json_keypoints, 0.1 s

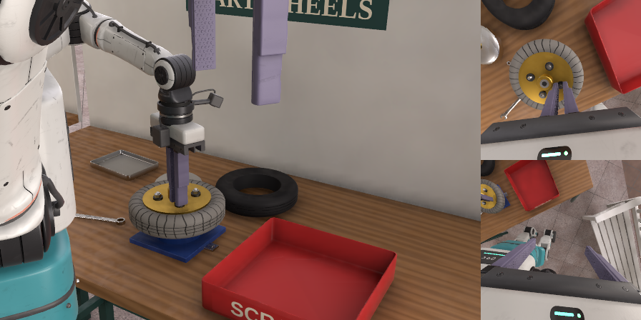R 279 -277 492, 0 0 -100, 0 -100 0, 128. L 388 196 117, -1 0 -100, 19 -98 0, 12. Base. Camera 54 -747 620, 41 82 -39, 90 -44 1
{"right": {"points": [279.1, -276.9, 612.0, 279.4, -202.8, 492.1, 279.1, -350.8, 492.0]}, "left": {"points": [388.4, 196.0, 237.2, 390.5, 180.3, 117.2, 384.5, 211.7, 117.2]}, "base": [0.0, 0.0, 0.000]}

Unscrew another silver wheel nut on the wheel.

{"right": {"points": [279.8, -276.8, 612.2, 280.0, -202.8, 492.2, 279.7, -350.8, 492.1]}, "left": {"points": [390.3, 195.9, 236.9, 397.2, 188.6, 116.9, 384.4, 203.9, 116.9]}, "base": [0.1, 0.1, 0.000]}
